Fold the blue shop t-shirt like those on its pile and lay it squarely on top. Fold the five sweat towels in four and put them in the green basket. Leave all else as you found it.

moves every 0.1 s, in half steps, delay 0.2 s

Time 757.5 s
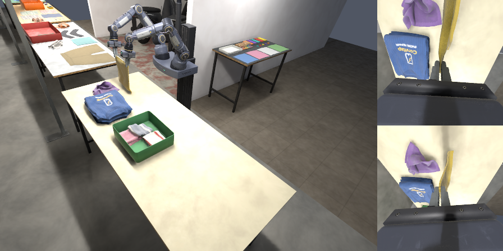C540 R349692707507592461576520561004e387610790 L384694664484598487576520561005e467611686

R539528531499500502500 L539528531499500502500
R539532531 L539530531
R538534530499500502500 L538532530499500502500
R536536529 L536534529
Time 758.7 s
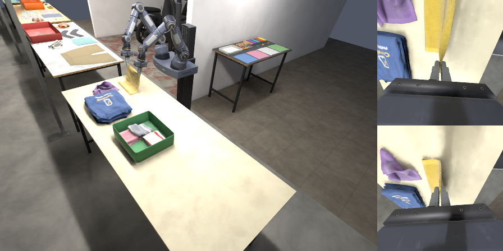C540 R370718724504591459576524561004e389607797 L404719681481597485576524561005e471606691

R531542525 L531542525499500502500
R531544525499500502500 L530544524
R531544525 L531544525498500503500
R531544525499500502500 L531544525
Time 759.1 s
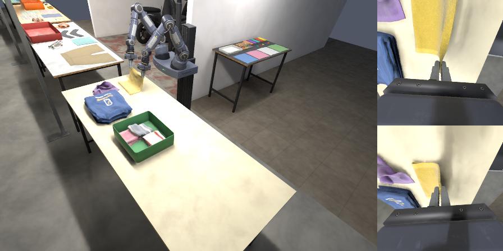C540 R376727729503591458576525561004e387609796 L411728686481597485575525561005e467607694

R531542525 L533542526
R531542525500500503500 L531542525499500502500
R533542526499500504500 L533542526
R533542526 L533540526
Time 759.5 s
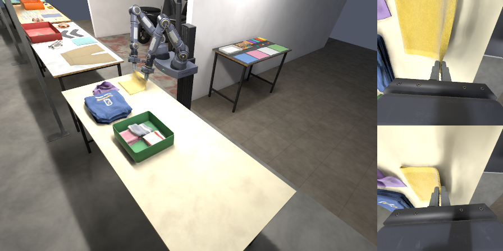C540 R382735733503591458575526560004e382613794 L416737690479596484575526561005e457608705

R531542525498500503500 L531538525496500502500
R533542523e469540475 L531538522496500505500
R528536522498500503500e473538476 L528534520496500505500
R526530518e476536479 L528532517498500503500
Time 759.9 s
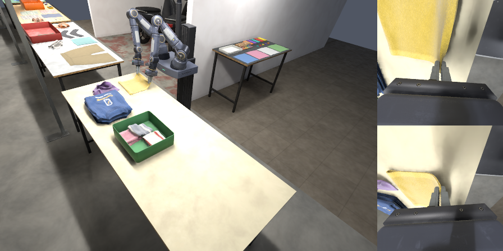C540 R389746739500590457575529560004e376620789 L424747696479596483575527560005e440617733

R520522513499500502500e483528486 L520522513
R512514507e489520491 L514512508499500502500
R508506503e494510495 L508506503
Re500502497
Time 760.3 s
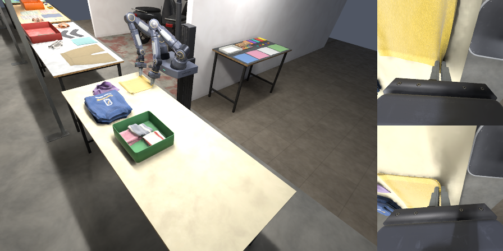C540 R394753743499590455574530560004e371627785 L428753700476595481574530560005e432629749

hold
hold
hold
hold
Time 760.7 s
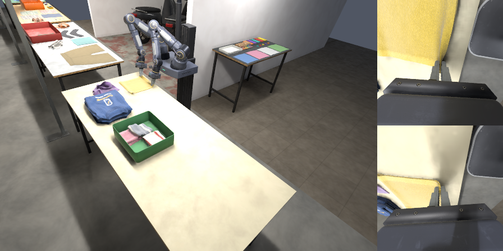C540 R394754744499589455574531560004e370629785 L429754700476595481574531560005e432631750

hold
R498498499499500502512 L498498499500500500512
R494496495499500502521 L495496496500500500521
R492496494500500500500 L494496495
R495496493500500500519 L495496493500500503520
R497496495 L497496495
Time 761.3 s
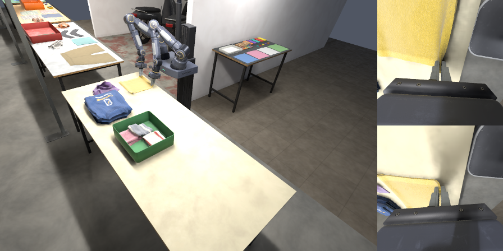C540 R394753743499589455574531559010e370628785 L429754700477595481574530560010e432630749

R498496496 L498496496500500500500
L498498499
R501498498
hold
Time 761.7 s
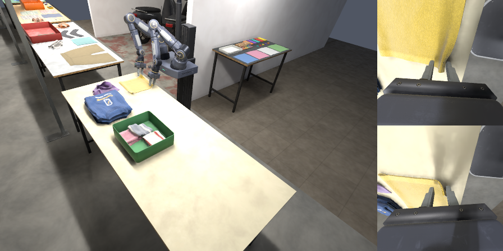C540 R392753742499589455574531559029e371628785 L427753699476595481574531560030e432629747

hold
R508494506 L508494503
R513488510 L514488508
R519478515 L520478513
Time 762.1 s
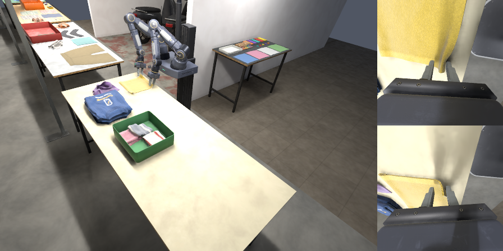C540 R392753742499589455574531559029e371627785 L427753699476595481574531560030e432629747

R523468516503498500504 L522470517501500498503
R517460514512492502500 L519460515506500492500
R508456509519486502507 L513456510510500487506
R502460501520484501500 L507462501511500486500
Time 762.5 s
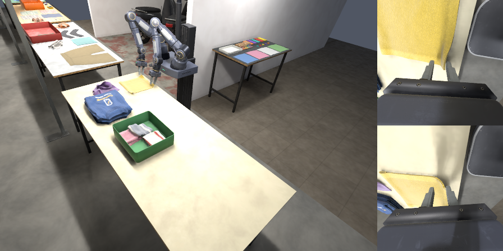C540 R395749745499590456574531560029e374623787 L430749702477595481574530560030e436624748

R500466500517486501500 L501468498509500489500
R500470500514488501500 L495468496508500493503
R499464502514488501500 L497460495506500492500
R497458500517488501503 L496454492507500491500
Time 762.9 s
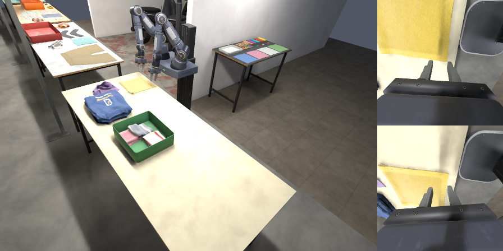C540 R396741746502594466568524570036e388610786 L432742703484598488576520562036e452607719

R496462499516490500500 L500462497507500491500
R496472499512492502500 L500474500506500492500
R496486502 L499486502
R499494502502498501500 L499494502501500498500
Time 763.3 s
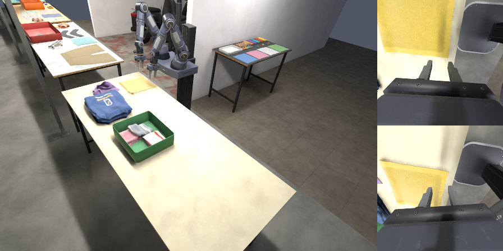C540 R395733745504598479560515578039e401602786 L431733701491599493577511562039e470605695

hold
hold
hold
hold
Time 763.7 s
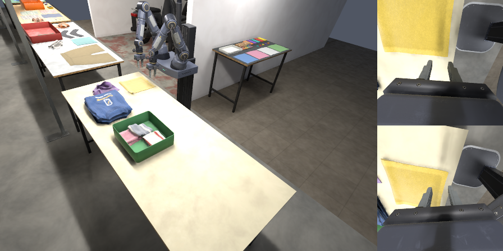C540 R395731746504598481559513580039e404601786 L430731701493600495578509563039e472605693

R503500500
R501502498
hold
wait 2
R503498502500496500500 L497498498500496500500
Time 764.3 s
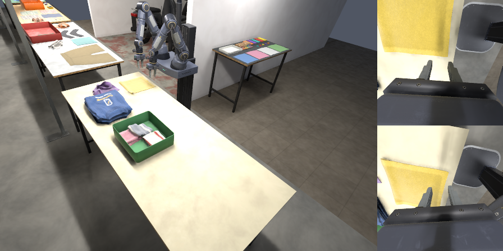C540 R395731745504598481559513580039e404602785 L430731701493600495578509563039e472605693

R504498501503492500500 L491498493501492498500
R506500499506488502500 L478496485503484500500
R508500496508482503500 L469496478503476500500
R509500495508476503500 L461496472503470500500
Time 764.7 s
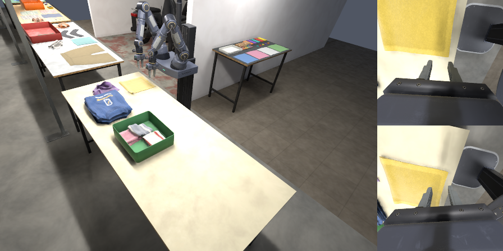C540 R395731745504598483556512582039e404602785 L429731700494600495575508566039e471605693

R511500493509474505500 L458494472504468498500
R512500492509472505500 L456494472504468498500
R512498492509472505503 L454496474502468497503
R512498492509472505500 L455498477502466497500
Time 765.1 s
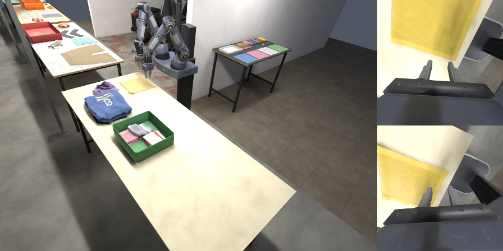C540 R397731744504599490540508591039e406602781 L420730694496600497559505581039e469608690

R512500492509472505500 L456498478503466500500
R513500490509472505500 L456498478503466500500
R511500489508472506500 L455498480504466498500
R513500487505472504500 L455498482504466498500
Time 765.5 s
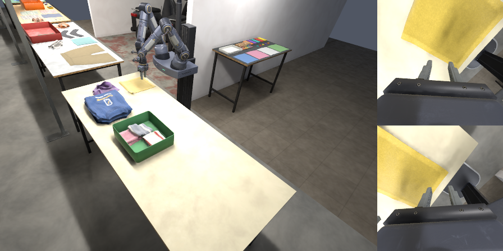C540 R399731742502600497520503598042e410602776 L410730689498600498537502593042e463611688

R514502486502472501500 L458500485501466498500
R515504484500470500500 L457502486500466500500
R515506481500470500500e487510487 L453504488500466500500
R516510480500470500500 L448506492500466500500
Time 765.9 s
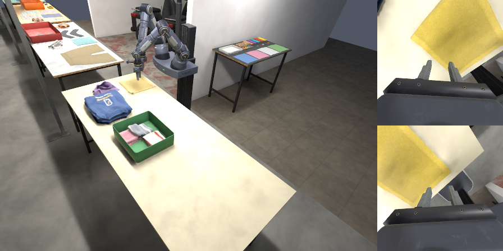C540 R401732739500600500502500600042e412603773 L402730685500600500516500599042e457616688

R516512480500470500500 L445510495500466500500
R516512480500472500500 L447514499499468502500
R516514480500472500500 L448516502499466502500
R516514480498470499500 L449518503500466500500
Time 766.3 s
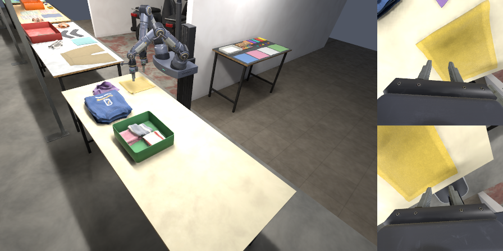C540 R405734734500600500477500597042e411605769 L390732682500600501488499599042e449621690

R514516483498470499500 L454518507500468500500
R515518481500472500500 L459520511499466502500
R516520480500474500500 L466522511499466502500
R520530475500474500500 L465534515500468500500
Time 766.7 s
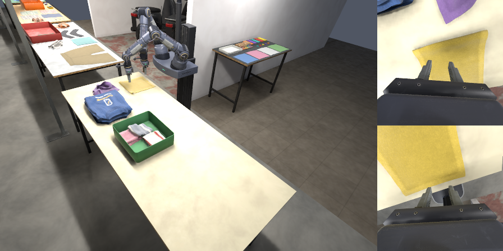C540 R408738730500600500456500590042e410608765 L379736683500600500463500593042e440628693

R518542474500478500500 L465544518500470500500
R516542477500482500500 L472546519500474500500
R511534483499486502500 L482538516500482503500
R509518492 L493522509500490503500
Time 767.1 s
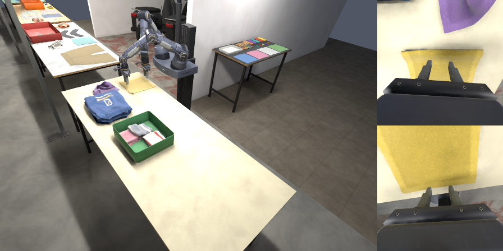C540 R411745724500600501441499581042e410614756 L371744686501600500442500582042e432636697

R504504498
L502498501
hold
hold
hold
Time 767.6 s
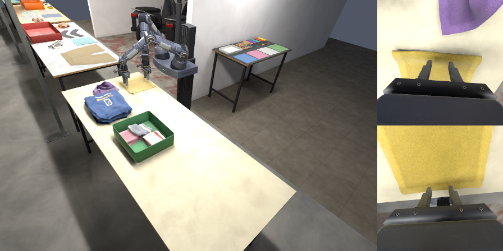C540 R413749722499600500437499578042e411617752 L369748688500600500437499578042e429640698

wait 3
R500504503 L502504501
R500510503 L502510501
R502514501 L502516501
R500516500 L502516501
R500518500 L502516501
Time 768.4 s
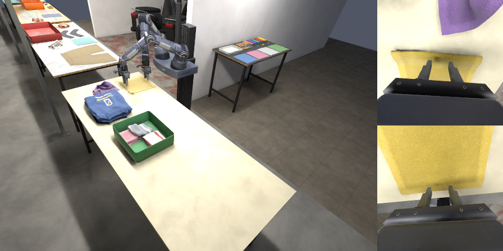C540 R412750723500600500437500578042e411618751 L369749688500600501437499578042e429641698

R502518501 L502516501
R502516501 L502518501
R502516501 L502516501
R502514501 L502512501
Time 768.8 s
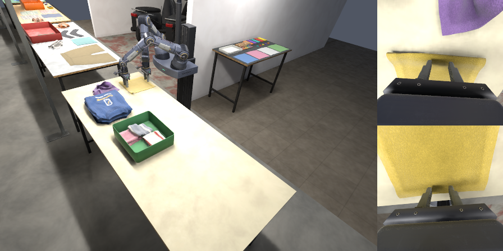C540 R412753722500600500437500578042e411621748 L369753688500600501437499578042e428643698

R502510501 L502510501
R502508501 L502510501
R502508501 L502510501
hold
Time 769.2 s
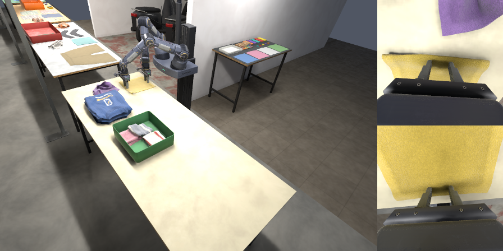C540 R412757722500600500437500578042e411623746 L369756688500600500437499578042e427645698

hold
R502506501501500498497 L502508501500500500497
hold
hold
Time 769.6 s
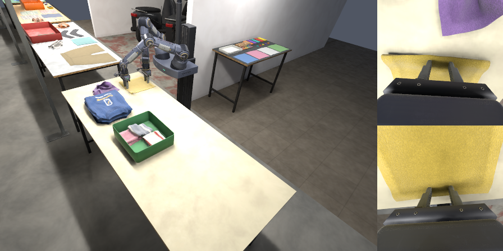C540 R412757722499600500437500578042e411624745 L369757688499600500437499578042e427646698

hold
hold
hold
R500506503500500500496 L503508500498500499496
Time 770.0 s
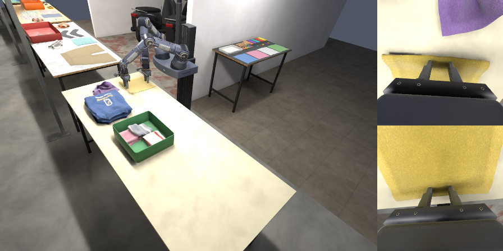C540 R412757722500600500437500578040e410624746 L369757688499600500437499578040e427646698

hold
R500506503500500500495 L502508501501500498496
hold
R500506503500500500496 L504508501500500500496
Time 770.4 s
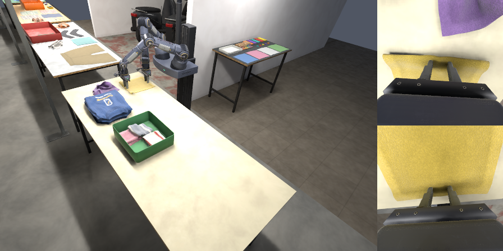C540 R412757722500600500437500578036e410624746 L369757688499600500437500578036e427646698

hold
R500506503500500500496 L504508501498500499495
hold
R500506503500500500495 L504508501501500498495
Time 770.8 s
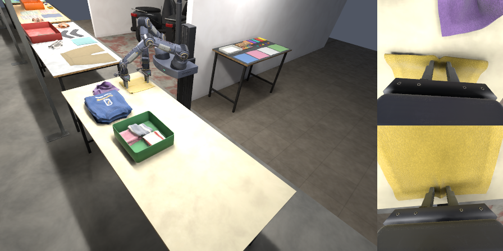C540 R412757722500600500437500578029e410624746 L369757688499600500437499578030e427646698

hold
R502506501502500501496 L504508501500500500495
hold
R502506501500500500496 L504508501500500500495
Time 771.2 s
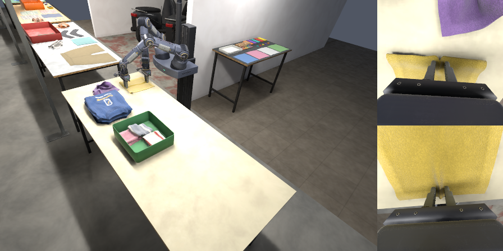C540 R412757722500600500437500578021e410624746 L369757688500600501437499578022e427646698

hold
R500506503500500500495 L504508501500500497494
hold
R500506503500500500497 L503508502500500500497
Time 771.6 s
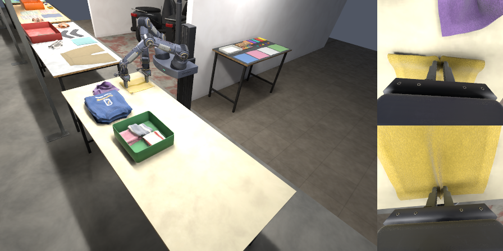C540 R412757722500600500437500578014e411624746 L369757688499600500437499578016e427646698

hold
R500506503500500500497 L503508502500500500495
hold
hold
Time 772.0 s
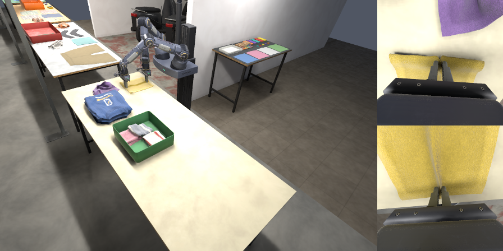C540 R412757722500600500437500578007e411624746 L369757688499600500437499578010e427646698

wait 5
R500500503 L503504502
R500494503502500501500 L503496502
R502482504503500502500 L503484502503500500500
R502466504503500502500 L502468504503500502500
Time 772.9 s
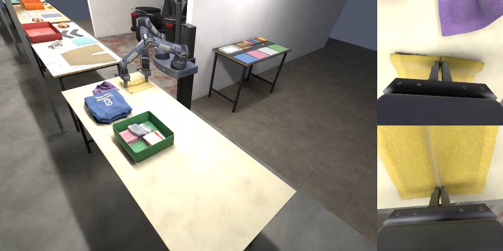C540 R412757722500600500437500578005e410624746 L369757688499600500437499578007e427646698

R502456504505500504500 L500456503505500504500
R500454503505500504500 L500450503505500504500
R500450503505500504500 L500450503505500504500
R500450503506500502500 L499450504505500504500
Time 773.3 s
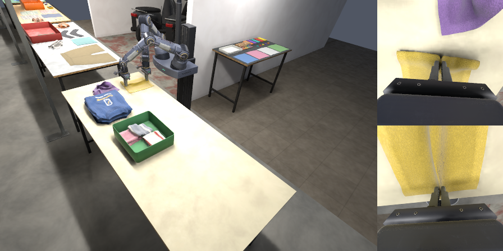C540 R412751723498600502437497578004e412619749 L369751688498600502437497578007e429641697

R499450504508500506500 L499450504508500506500
R499452504511500509500 L499450502509500507500e528476474
R499450504513500510500 L499448502511500509500
R499450504511500509500 L499450504511500509500
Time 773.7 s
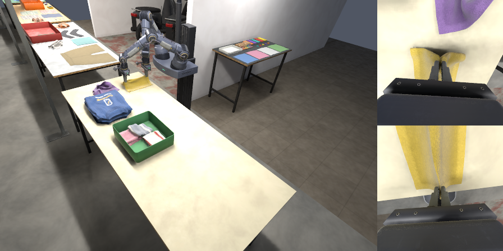C540 R412741723495600506437492578004e415613756 L369741689495600506438492578007e434635695

R498450506513500510500 L498450506513500510500
R497454508516500512500 L495452509516500512500
R495466509520500516500 L495464509520500516500
R493480512524500519500 L493480512524500519500
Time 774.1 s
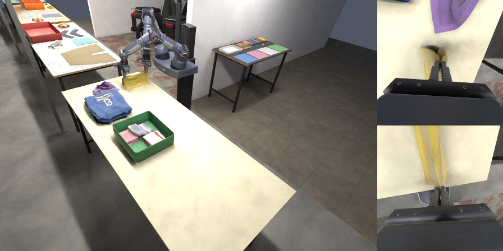C540 R411730724488598514438482576004e419608760 L368730689488598515438481577007e440629690

R493490512520500516500 L491490511520500516500
R493496509514500511500 L494494511514500511500
R497498508508500506500e502510488 L497498508508500506500
hold
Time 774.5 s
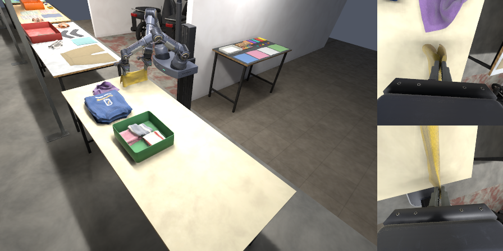C540 R410725726477593528441464572004e426608757 L367725691477593529442463572006e446629683

hold
hold
hold
hold
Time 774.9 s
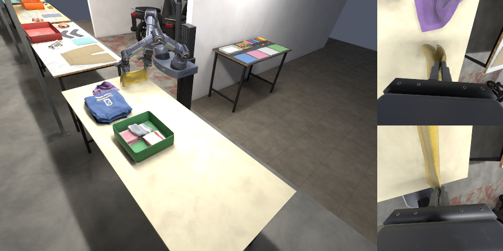C540 R409725726475591532443459571004e426609756 L366725692475591532443459571006e447630681

R502500504
hold
hold
hold
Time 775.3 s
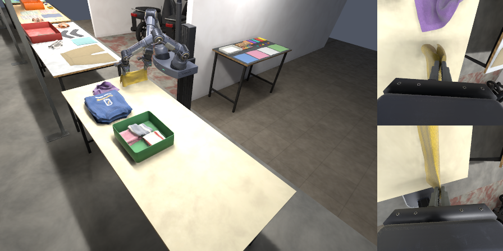C540 R409725726475591531442460571004e426609756 L366725692475591532443459571006e447630681

hold
hold
hold
hold
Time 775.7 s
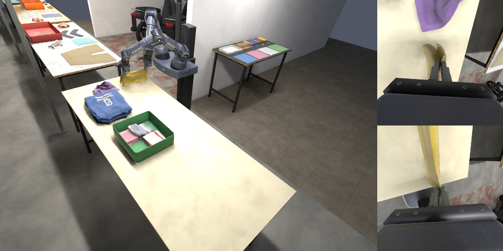C540 R409725727475591531442460571004e426609756 L366725692475591532443459571006e447630681

hold
hold
hold
R502508501502500501500 L502504501500500503500
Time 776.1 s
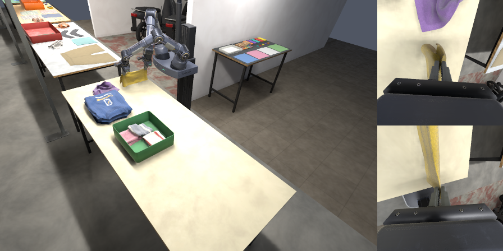C540 R409725727475591531442460571004e426609756 L366725692475591532443459571006e447630681

R503514500503500502500 L502512501502500504500
R507522495505500504500 L507522495505500504500
R510526490506500505500 L511526489506500505500
R516524482506500505500 L516522482506500505500
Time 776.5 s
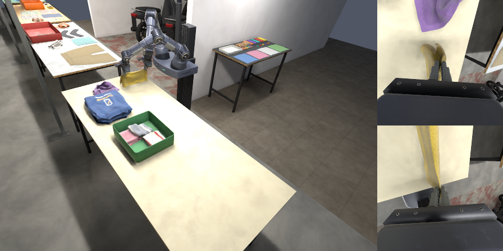C540 R409726726474591532443458571004e427610755 L366726692473591532443458571006e447630680

R521516476505500504500 L520516478505500504500
R521514476505500504500 L521516476505500504500
R520518478506500505500 L521518476506500505500
R520522478506500505500 L520522478506500505500
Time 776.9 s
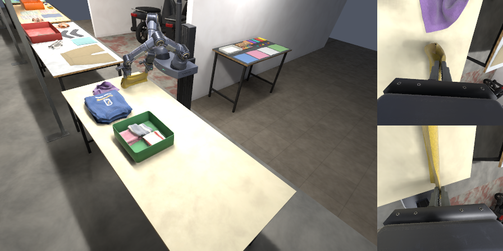C540 R412731723471589536444454569004e430616748 L369731688471589536445454569006e450634675

R519524479505500504500 L519522479506500505500
R518524481505500504500 L516524482505500504500
R518526481503500505500 L515524481505500504500
R516526482503500505500 L518526481505500504500
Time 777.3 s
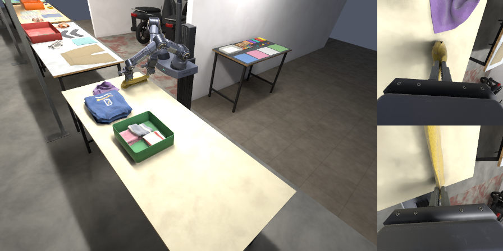C540 R417736717468586540446449567004e434623741 L373736683468586540446449567006e454638669

R516526482505500504500 L518526481505500504500
R516526482505500504500 L516526482505500504500
R516528482505500504500 L515526481505500504500
R516526482505500504500 L516526482503500505500
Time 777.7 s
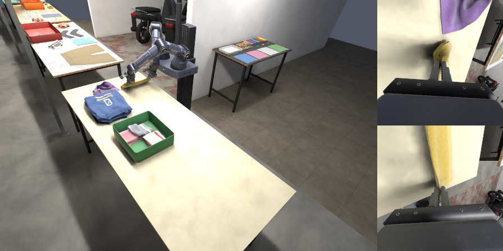C540 R420742713465584543448445565004e438630736 L377741678466584543448445565006e457643664

R516526482505500504500 L516524482503500505500
R516526482505500504500 L516526482506500505500
R516526482505500504500 L516524482506498505500
R516522482 L516520482
